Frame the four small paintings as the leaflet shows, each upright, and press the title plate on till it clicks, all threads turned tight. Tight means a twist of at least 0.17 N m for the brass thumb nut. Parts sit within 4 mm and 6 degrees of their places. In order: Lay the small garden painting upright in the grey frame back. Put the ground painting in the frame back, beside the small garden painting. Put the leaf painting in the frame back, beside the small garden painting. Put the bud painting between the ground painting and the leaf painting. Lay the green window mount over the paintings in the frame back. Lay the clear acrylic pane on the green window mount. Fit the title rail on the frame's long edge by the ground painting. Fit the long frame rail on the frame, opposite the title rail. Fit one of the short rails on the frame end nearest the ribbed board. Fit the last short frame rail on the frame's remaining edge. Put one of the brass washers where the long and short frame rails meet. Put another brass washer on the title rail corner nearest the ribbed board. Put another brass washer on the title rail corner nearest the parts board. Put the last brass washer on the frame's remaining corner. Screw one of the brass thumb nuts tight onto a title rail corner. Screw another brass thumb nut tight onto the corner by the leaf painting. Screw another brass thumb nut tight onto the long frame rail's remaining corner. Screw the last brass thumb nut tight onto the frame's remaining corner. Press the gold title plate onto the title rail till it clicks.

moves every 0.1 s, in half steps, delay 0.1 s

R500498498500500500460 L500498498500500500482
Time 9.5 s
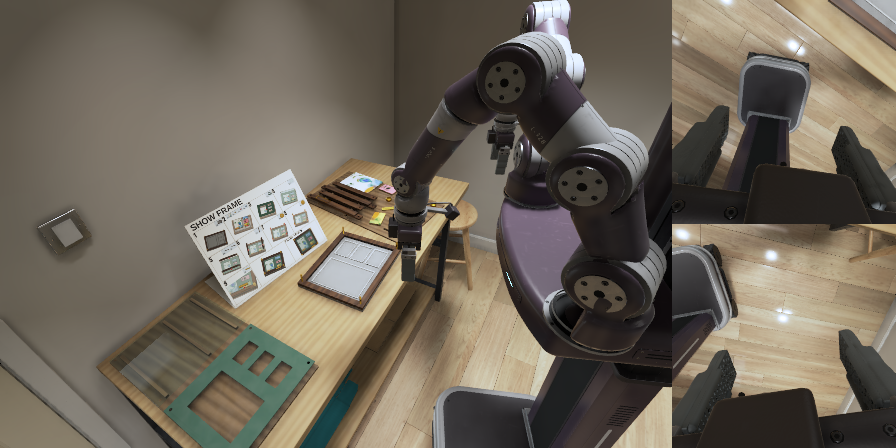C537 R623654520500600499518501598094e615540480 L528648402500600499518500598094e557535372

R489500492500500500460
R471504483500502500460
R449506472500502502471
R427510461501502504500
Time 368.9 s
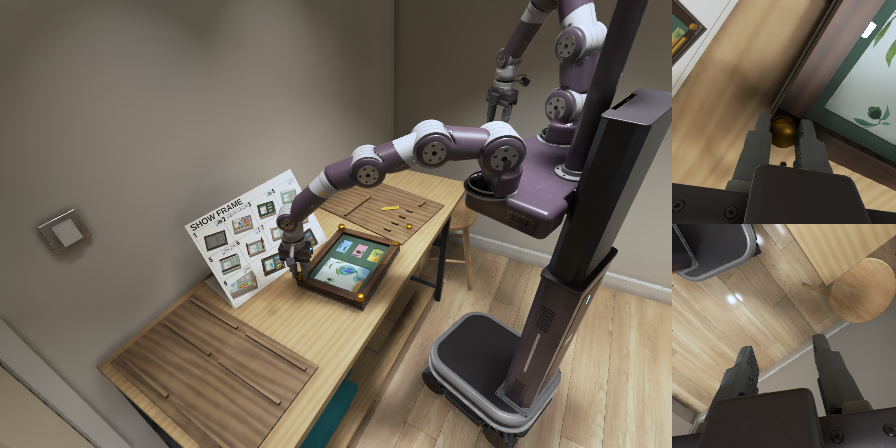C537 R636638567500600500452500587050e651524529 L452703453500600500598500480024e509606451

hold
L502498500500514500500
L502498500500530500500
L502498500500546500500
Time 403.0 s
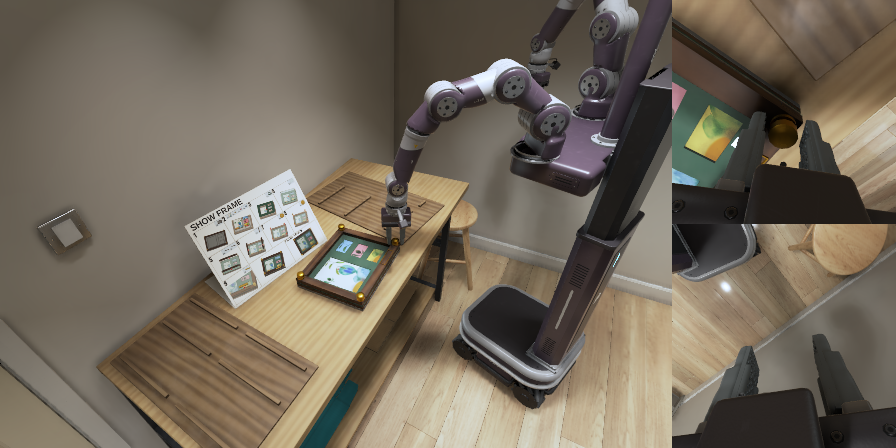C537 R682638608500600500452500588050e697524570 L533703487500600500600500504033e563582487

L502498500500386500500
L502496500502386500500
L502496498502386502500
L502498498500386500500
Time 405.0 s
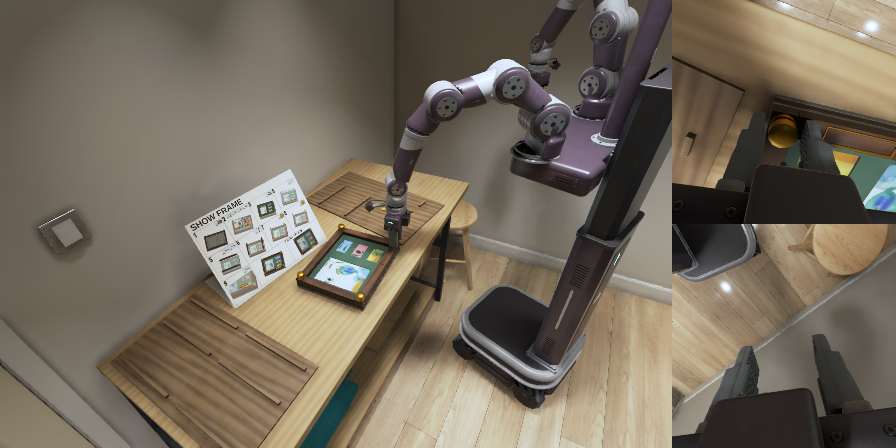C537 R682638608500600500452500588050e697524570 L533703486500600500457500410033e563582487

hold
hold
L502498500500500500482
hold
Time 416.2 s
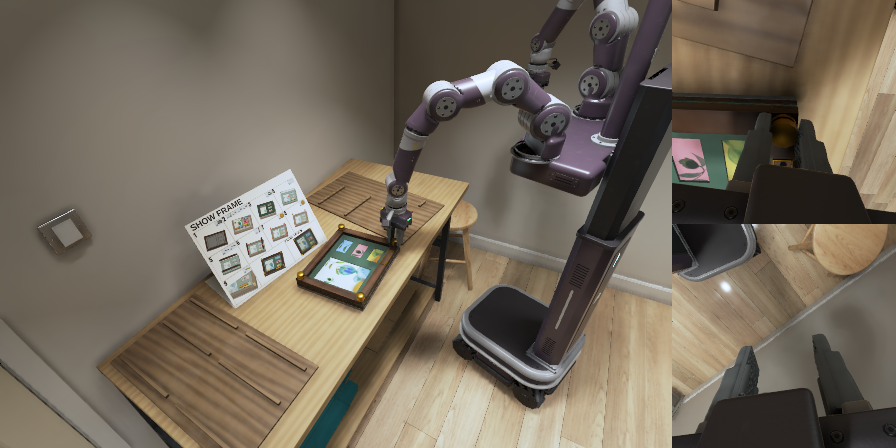C537 R682638608500600500452500588050e697524570 L533703486500600500579500438024e562582487

L502498500500534500500
L502498500500534500500
L502498500500522500500
hold
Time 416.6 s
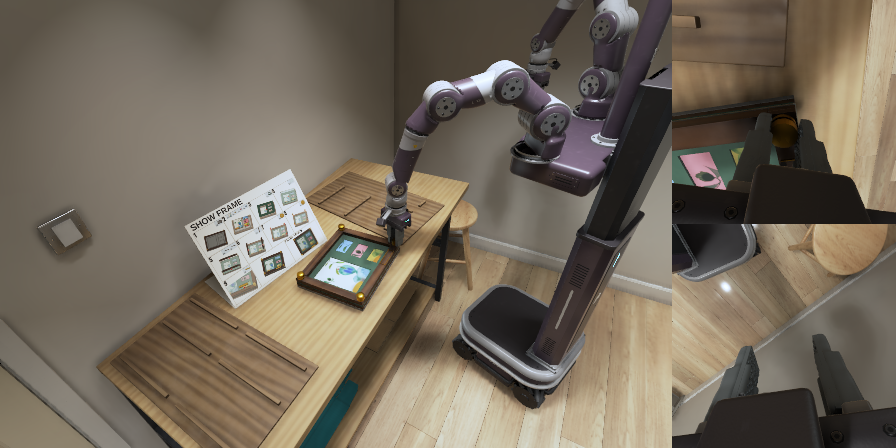C537 R682638608500600500452500588050e697524570 L533703486500600500563500422024e562582487

hold
L502498500500514502500
L502498500500526502500
L502498500500534500500
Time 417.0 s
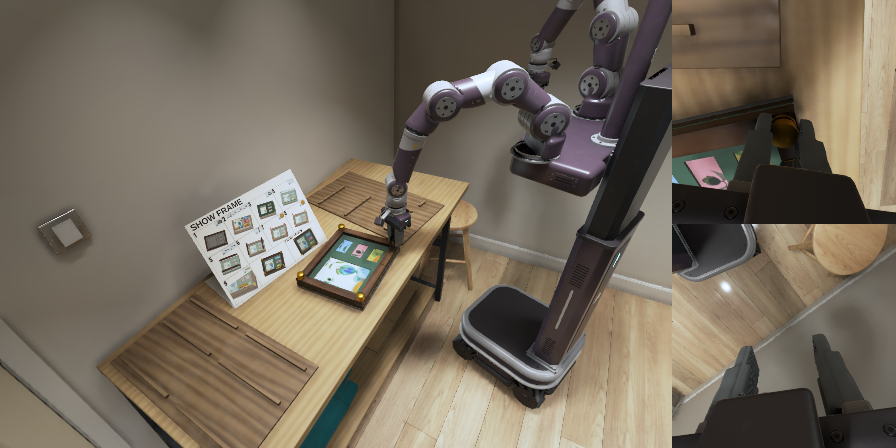C537 R682638608500600500452500588050e697524570 L533703486500600500557500418023e562582487

L502498500500534500500
L502498500500522500500
hold
hold
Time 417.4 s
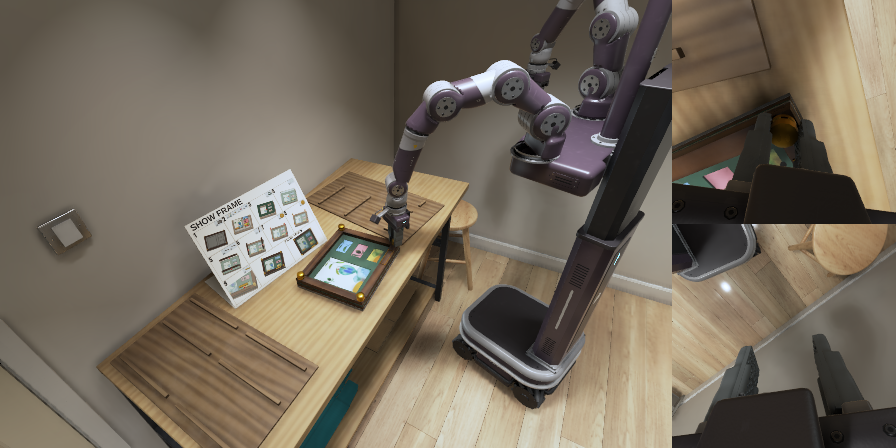C537 R682638608500600500452500588050e697524570 L533703486500600500539500408024e562582487

L504498499500502500511
hold
L502498500
hold
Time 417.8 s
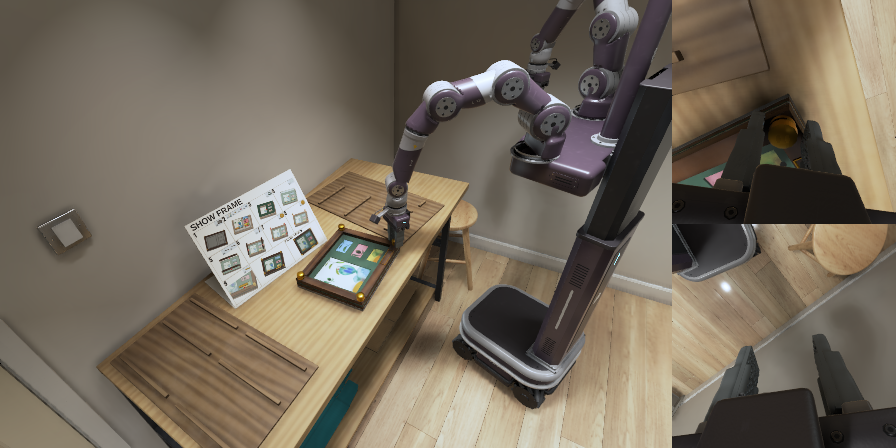C537 R682638608500600500452500588050e697524570 L533703486500600500538500408035e562582487

L502494500
L502478500
L503460504500496500500
L503452520500476500500
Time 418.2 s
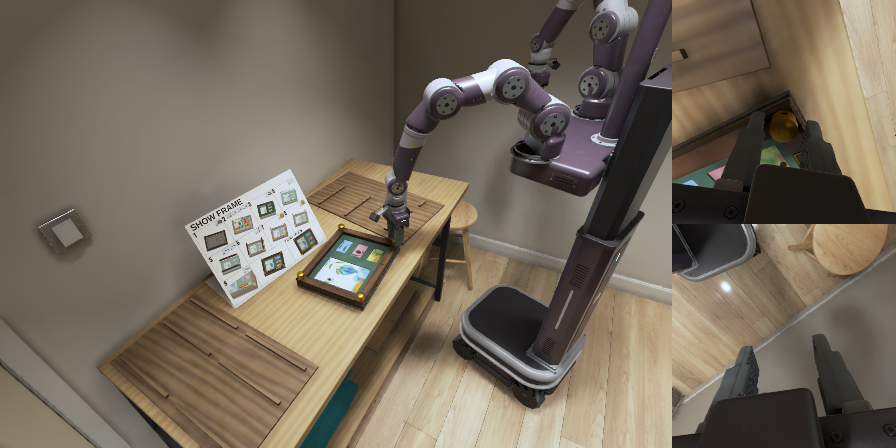C537 R682638608500600500452500588050e697524570 L533700487500600500538500408035e563580487

L504454538500452500500
L504470550500438500500
L503488556502430500500
L501496557502428500500
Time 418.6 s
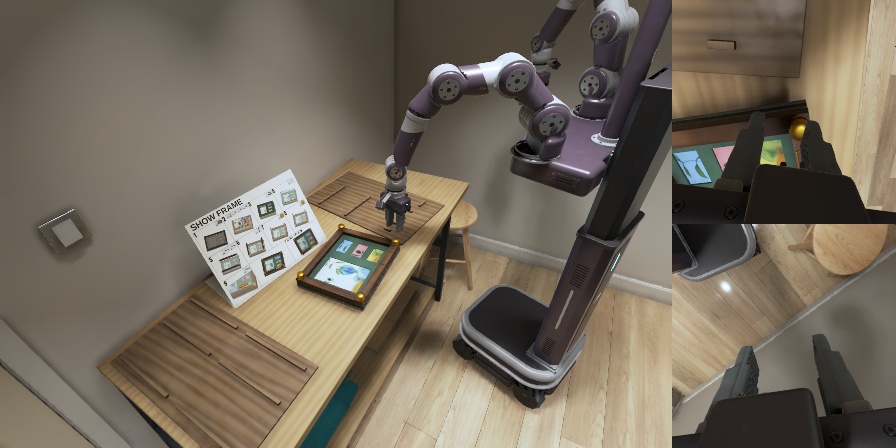C537 R682638608500600500452500587050e697524570 L533693494500600500565500424035e565573492

L501498557502428500500
L504498558502428500500
L505498558502426500500
L503498556502426500500
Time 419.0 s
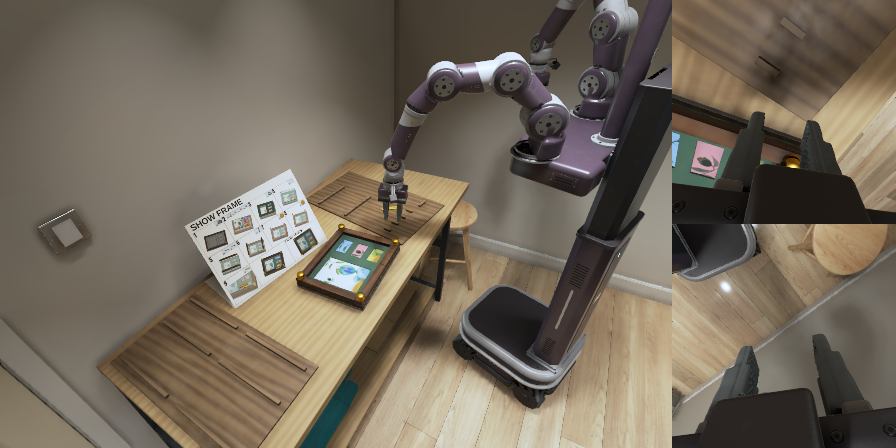C537 R682638608500600500452500587050e697524570 L533692508500600500597500477035e566573501

L501498557502428500500
L502498559500428500500
L504498558500426500500
L503498556502428500500
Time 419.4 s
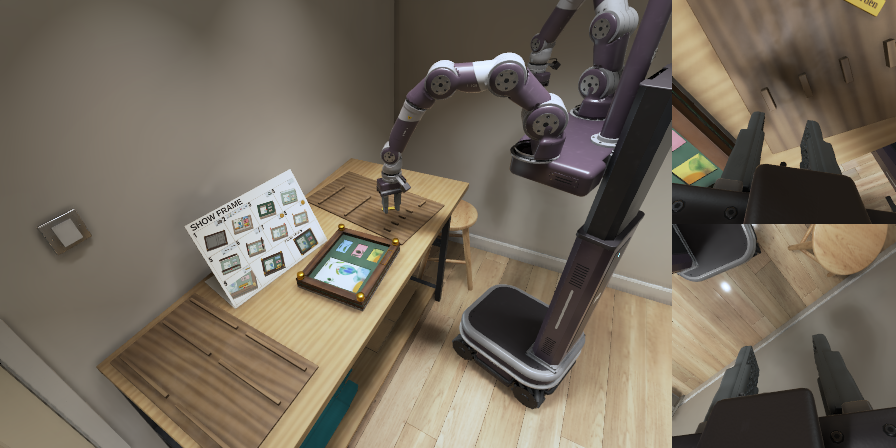C537 R682638608500600500452500588050e697524570 L533692521500600499595500532035e567575509

L503498556502428500500
L501496557502426502500
L503498556502426502500
L504498558502428500500
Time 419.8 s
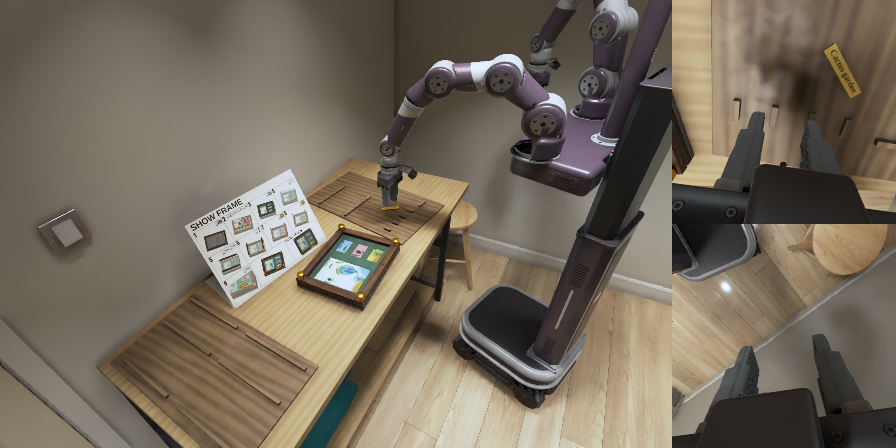C537 R682638608500600500452500588050e697524570 L533692532500600499568501574035e569577517

L503500556502428500500
L501504555502430500500
L502514550502438500500
L502532536502456502500
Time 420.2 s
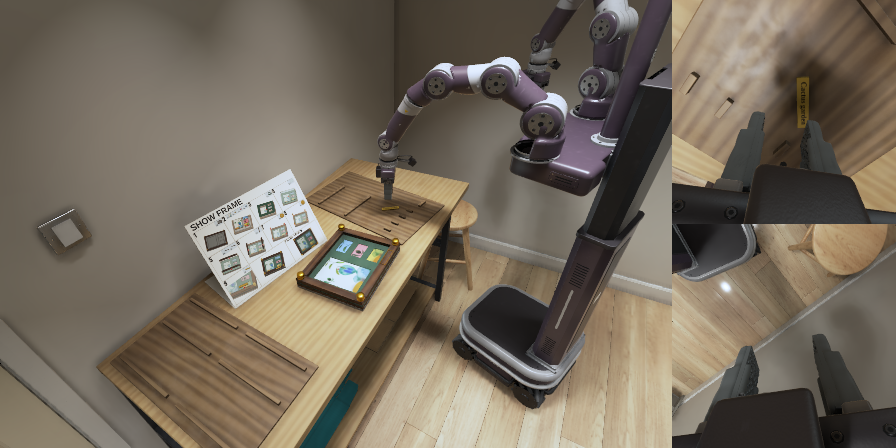C537 R682638608500600500452500588050e697524570 L533693547500600499513501599035e571580524

L503544518502472502500
L501538506
L500526500500498500500
L502514498500500500500
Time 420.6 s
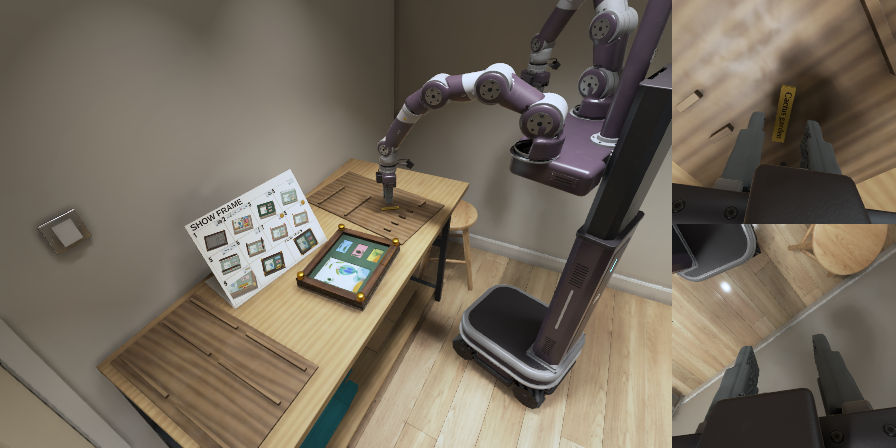C537 R682638608500600500452500588050e697524570 L533702551500600500495500600035e570589528

hold
hold
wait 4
L500498498
hold
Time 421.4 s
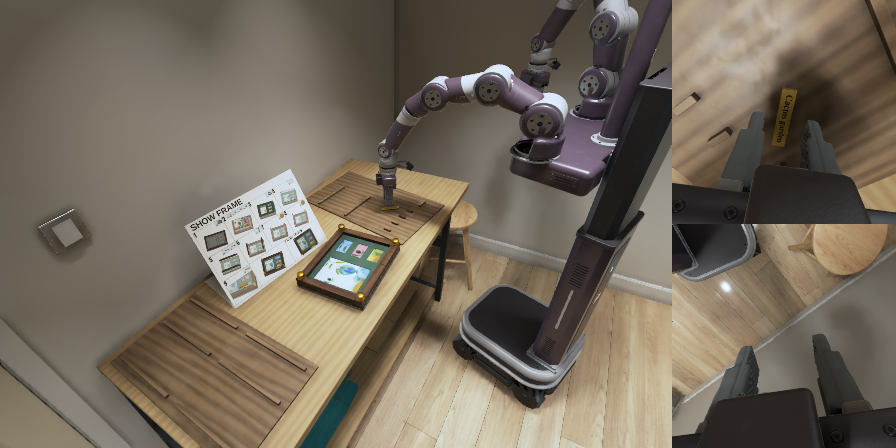C537 R682638608500600500452500588050e697524570 L533703551500600500495500600035e570590528

hold
hold
L511510502500500500492
L519522503
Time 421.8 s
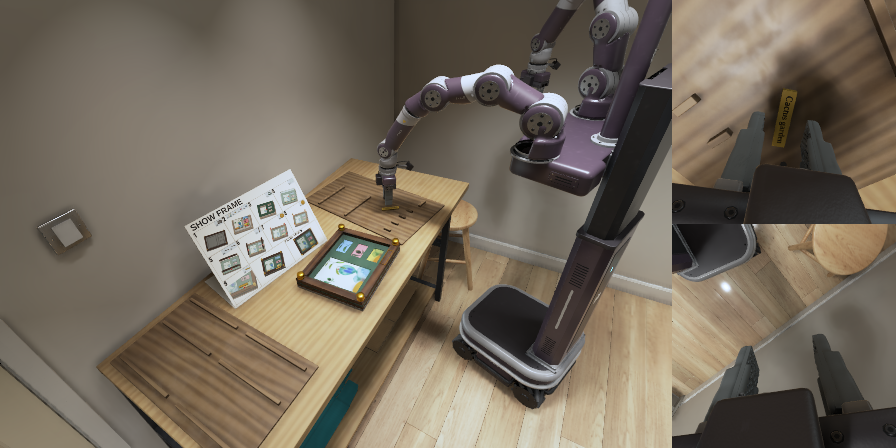C537 R682638608500600500452500588050e697524570 L533703551500600500495500600035e570591528

L514530502
L508532501
L504526499
L502518500
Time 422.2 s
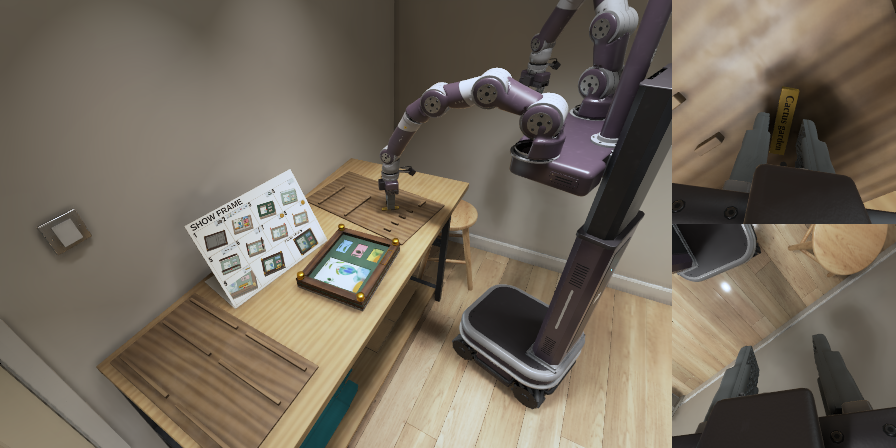C537 R682638608500600500452500588050e697524570 L536710551500600499495501600027e570595529

L502508500
hold
hold
L500498498500500500481
hold
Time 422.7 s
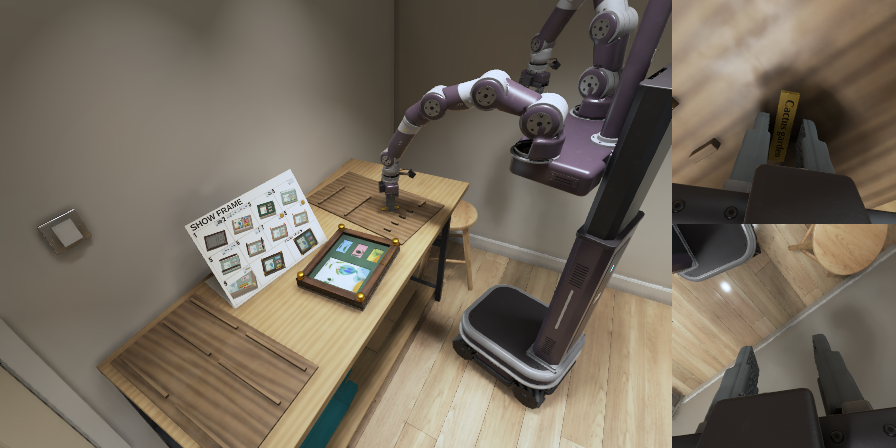C537 R682638608500600500452500588050e697524570 L536712551500600499495501600027e570598529

hold
hold
L502496500
L504478499
L502458498
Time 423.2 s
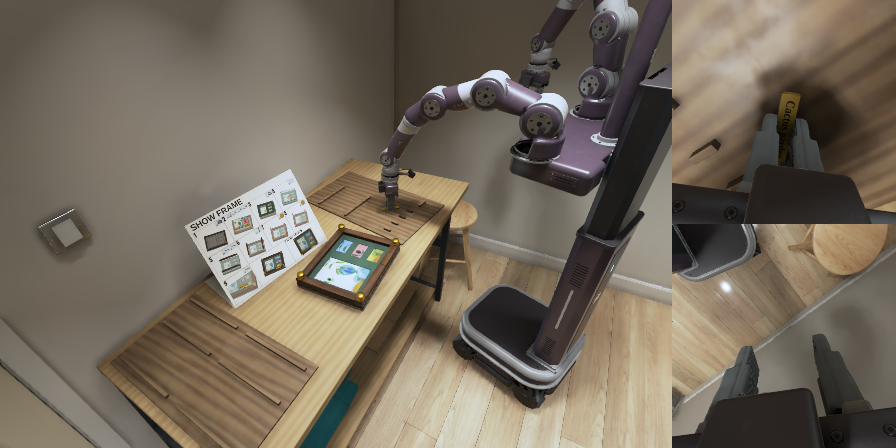C537 R682638608500600500452500588050e697524570 L536712551500600499495501600014e570598529

L501434496
L500420488500496500500
L495434456500486500500
L490458425500474498500
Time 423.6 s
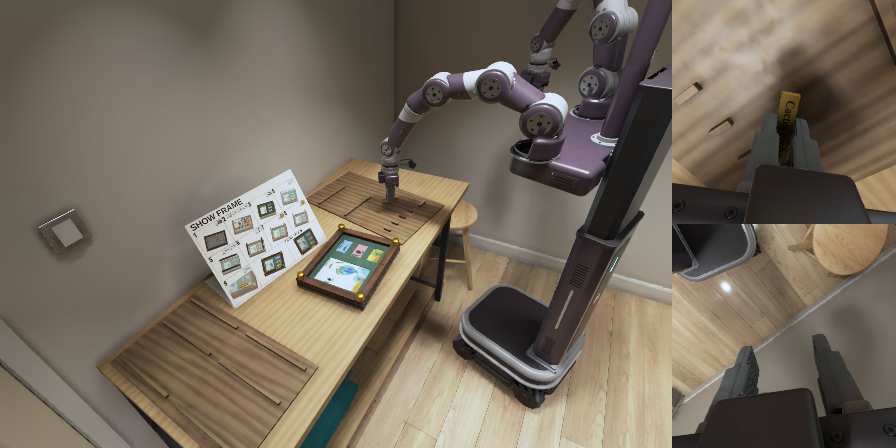C537 R682638608500600500452500587050e697524570 L536699550499600500494500600014e571585527

L486480405500468498500
L483494397500466498500
L485498397498464500500
L485498397498464500500
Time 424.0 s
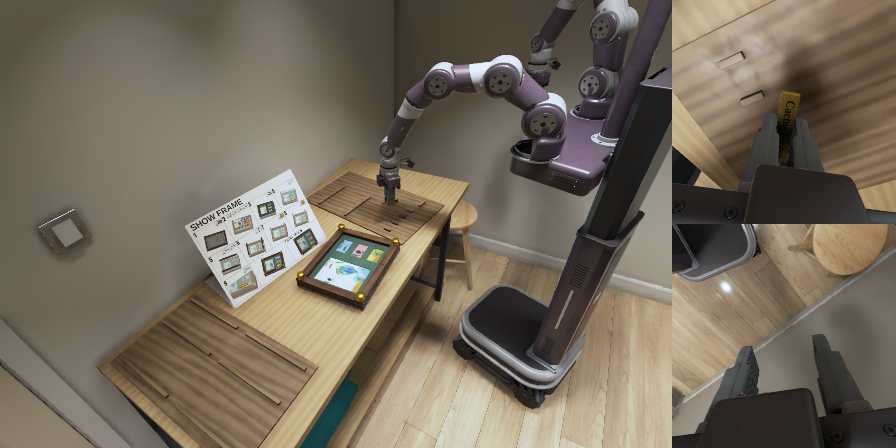C537 R682638608500600500452500588050e697524570 L533694534500600501475499597014e568578516

L485498397498466500500
L485500395498466500500
L485500395498464500500
L485498397500464500500
